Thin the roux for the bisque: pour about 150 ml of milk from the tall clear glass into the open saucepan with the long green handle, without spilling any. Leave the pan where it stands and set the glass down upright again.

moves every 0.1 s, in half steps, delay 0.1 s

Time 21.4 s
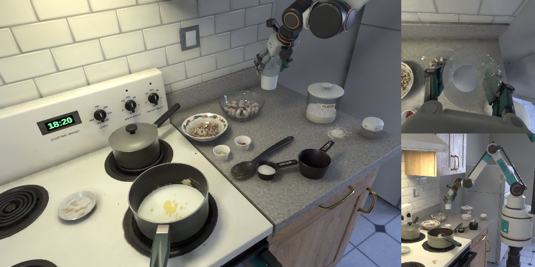C534 R562597499486583554597501524082e623465403

R556534578501504498500
R550548568500504500500
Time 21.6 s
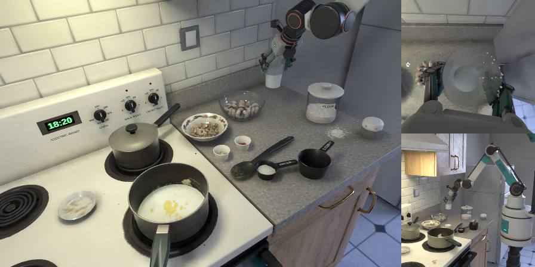C534 R568601508487583555597500523082e623469410

R543558555
R529562538
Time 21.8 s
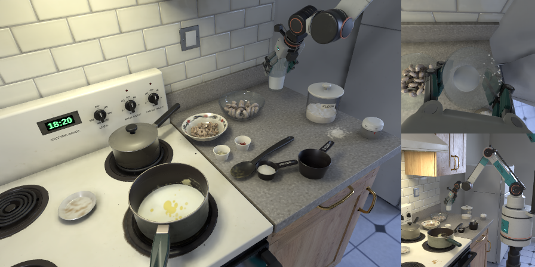C534 R573609515487583555597501522082e623474417

R518558521
R508544506500502500500
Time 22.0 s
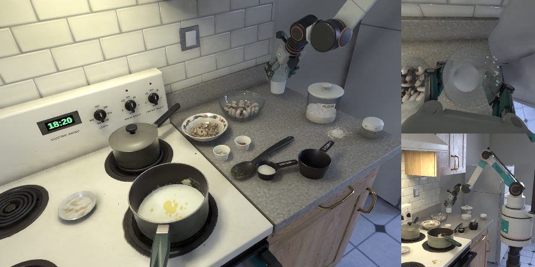C534 R575614518487583555598501522082e622477420

R505530498
R505518496
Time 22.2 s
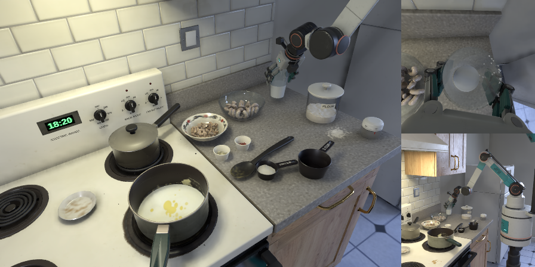C534 R575620519487583555598501521082e621481424

R502510496
R502502496
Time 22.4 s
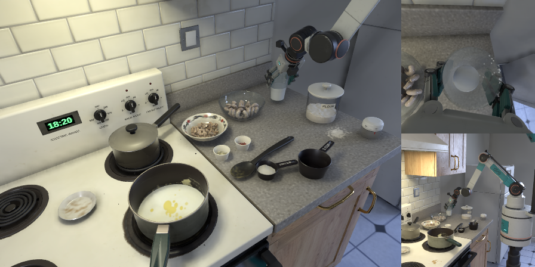C534 R575622519488583555598501521082e620483425

R502498496
hold
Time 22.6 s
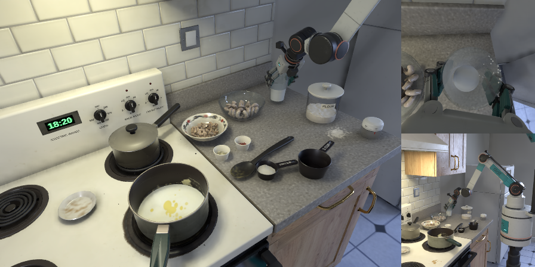C534 R575623519488583555598501521082e620484426

hold
R501498498501500498536
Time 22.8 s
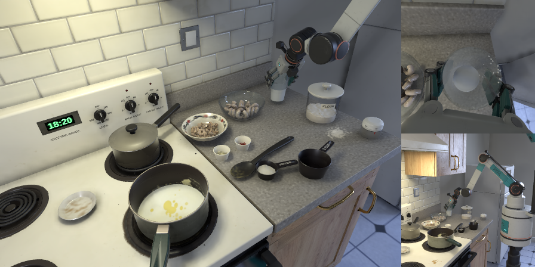C534 R575623519488583555598501521082e620484426

hold
hold
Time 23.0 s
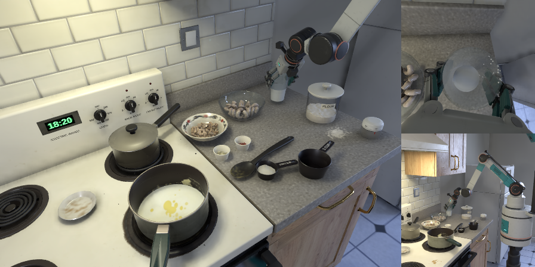C534 R575623518488582555598500521087e619484426

hold
hold
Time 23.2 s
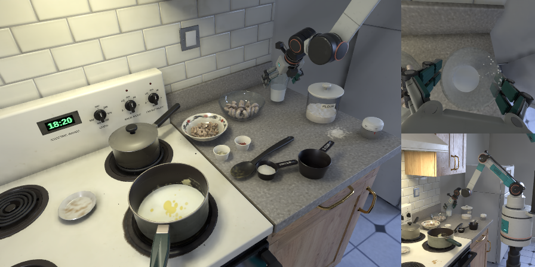C534 R575623519488583555598500521120e619484426

hold
R502494496
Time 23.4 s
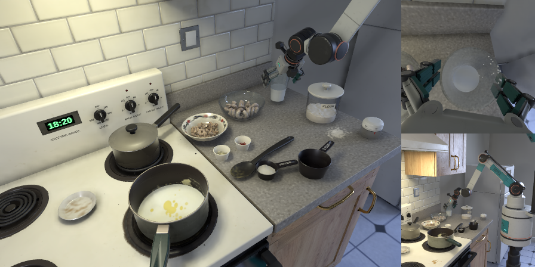C534 R575623519488583555598500521120e619484426

R503490495
R505480487
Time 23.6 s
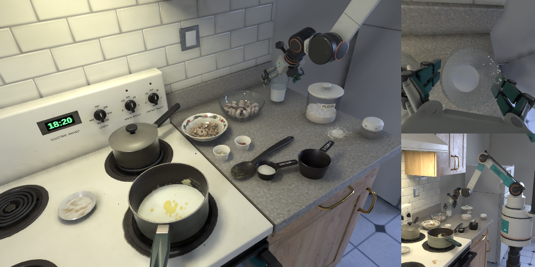C534 R575622518488583555598500521120e619484425

R505468478
R507452465
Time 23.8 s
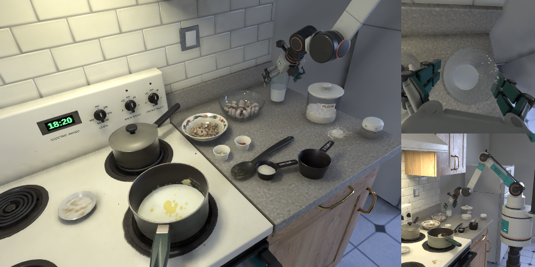C534 R576620517488583555598500521120e620483424

R509436457
R511428449
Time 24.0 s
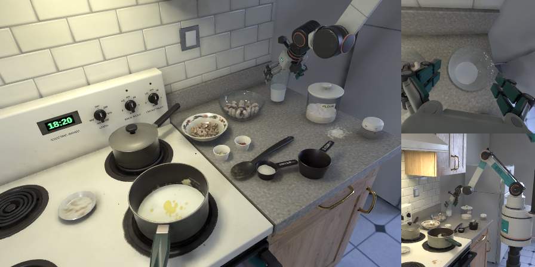C534 R577613512488583555598500521120e623475418

R515426442
R519430440
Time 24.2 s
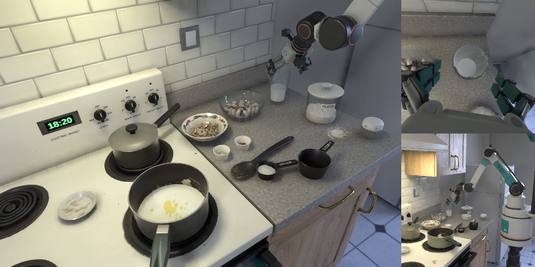C534 R578607507488583555598500521120e624472415

R520436438
R519446442
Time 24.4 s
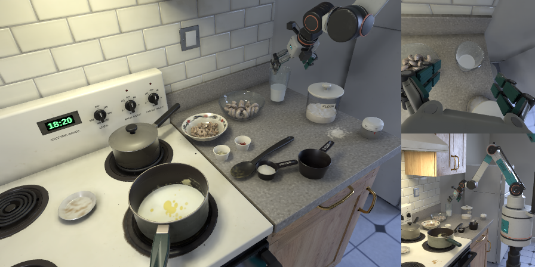C534 R580599501488583555598500521120e628465407

R517460450
R513474466
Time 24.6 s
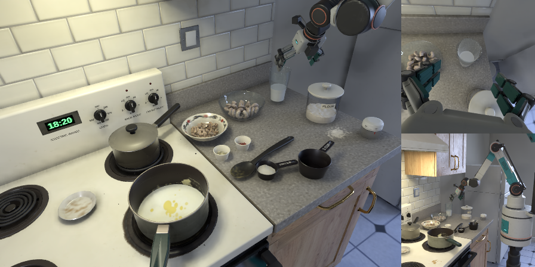C534 R582594495488583555598500521120e632460400

R508486481
R505492491
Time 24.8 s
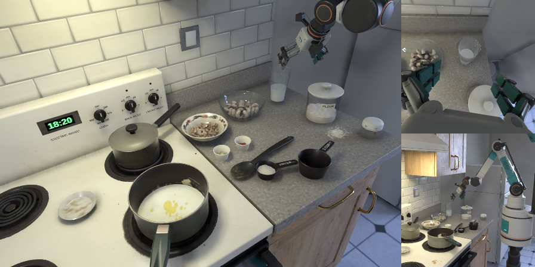C534 R583592492488582555598500521120e634457396

hold
hold
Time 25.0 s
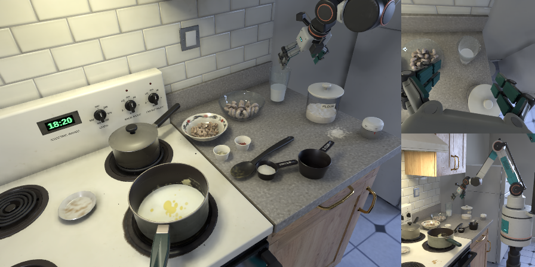C534 R583592491488583555598500521120e635457396

hold
hold
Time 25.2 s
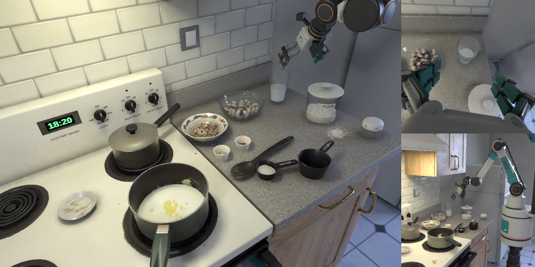C534 R583592491488583555598500521120e635457395

R502498496
R501498494
